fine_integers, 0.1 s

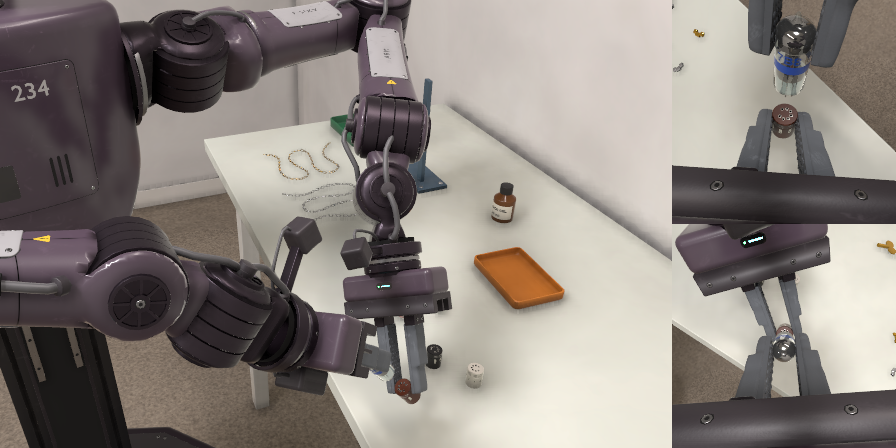R 451 242 133, -5 75 -66, 87 35 34, 18. L 451 296 70, 56 -23 -79, -78 -47 -41, 19. Camera 836 -56 594, -71 47 -53, 55 83 1
45121,24223,13298,-12459,-21722,-9518,1754,45091,29637,7026,-24189,15487,-9570,1895

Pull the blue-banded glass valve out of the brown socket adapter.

45120,24214,13267,-12446,-21724,-9552,11,44811,30586,7014,-24360,15232,-9682,0
